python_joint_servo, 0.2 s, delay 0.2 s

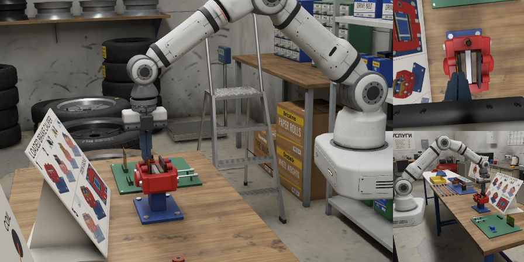R joints -14 42 81 0 56 91, 670 151 155, 0 0 -100, -97 -22 0, 0. Torso joints 578. Base. Camera 562 1529 589, -2 -96 -26, -100 3 -3
arm.servo_j([-0.244, 0.739, 1.414, -0.004, 0.986, 1.591])
arm.gripper.move(0.000)
torso.move(0.578)
base.move(0.000, 0.000, 0.000)

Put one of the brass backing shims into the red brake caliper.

arm.servo_j([-0.243, 0.748, 1.415, -0.001, 0.980, 1.589])
